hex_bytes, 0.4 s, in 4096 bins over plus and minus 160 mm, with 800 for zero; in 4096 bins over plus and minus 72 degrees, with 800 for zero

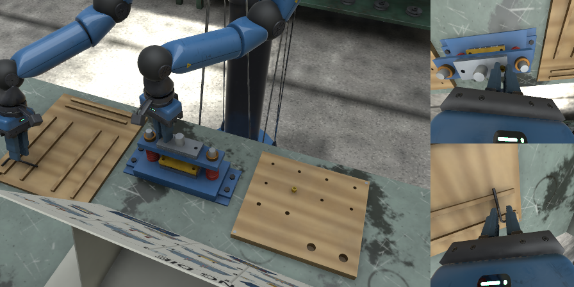R -525 803 661, -12 94 -32, -33 -34 -88, 20. L -124 724 660, -1 100 0, -79 0 61, 12. Base. Camera 842, 1 75 66, 100 -1 0

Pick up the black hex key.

8007C485F800800800CAC8038037F4800800800C3C800800800
